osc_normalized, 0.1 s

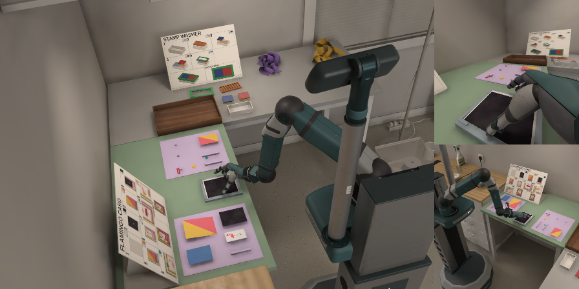R 455 445 33, 5 73 -68, 98 8 16, 65, tips 15 -8 124, 16 101 125, 6 44 74. Base. Camera -779 618 1360, 74 -11 -67, -22 -97 -9

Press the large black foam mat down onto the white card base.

[0.000, 0.000, -0.003, 0.000, 0.000, 0.000, -0.35, 0.000, 0.000, 0.000, 0.000, 0.000, 0.000, 0.000, 0.000, 0.000, 0.000, 0.000, 0.000]
